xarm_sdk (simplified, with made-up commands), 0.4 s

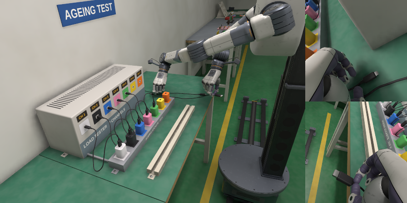R 292 185 78, -11 6 -99, 47 89 0, 0, tips 17 37 107, 19 51 109, 7 45 63, -10 44 56, -22 42 51. L 645 94 12, 12 0 -99, -3 -100 0, 10, tips 17 -29 107, 17 -65 108, 7 -44 74, -10 -40 66, -21 -39 60. Base. Camera 243 1202 608, 32 -81 -49, -94 -33 -7
right.set_servo_cartesian([291.9, 184.7, 78.1, 180.0, -7.1, 152.3])
right.set_gripper_position(0)
right.move_thumb(17.1, 37.4, 106.7)
right.move_index(19.0, 51.2, 108.6)
right.move_middle(6.9, 45.1, 62.7)
right.move_ring(-9.8, 43.8, 55.7)
right.move_little(-21.9, 42.3, 50.9)
left.set_servo_cartesian([645.2, 94.2, 12.2, -179.9, -6.7, -1.7])
left.set_gripper_position(92)
left.move_thumb(17.0, -28.9, 107.0)
left.move_index(17.4, -65.0, 107.9)
left.move_middle(6.5, -43.6, 74.2)
left.move_ring(-9.9, -40.4, 66.0)
left.move_little(-21.3, -39.2, 59.8)
base.move(0.0, 0.0, 0.0)

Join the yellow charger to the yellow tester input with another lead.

right.set_servo_cartesian([291.7, 184.8, 78.3, 180.0, -7.1, 152.3])
right.move_thumb(19.2, 49.4, 99.7)
right.move_index(22.3, 40.2, 100.6)
right.move_middle(6.9, 45.1, 62.8)
right.move_ring(-10.1, 43.6, 54.8)
right.move_little(-21.5, 42.3, 51.0)
left.set_servo_cartesian([649.4, 94.3, -7.9, -180.1, -7.1, -1.7])
left.set_gripper_position(91)
left.move_thumb(16.9, -29.1, 107.0)
left.move_index(16.7, -64.5, 108.6)
left.move_middle(6.5, -43.7, 73.8)
left.move_ring(-9.9, -40.4, 66.1)
left.move_little(-21.1, -39.3, 59.9)
base.move(0.0, 0.1, 0.0)
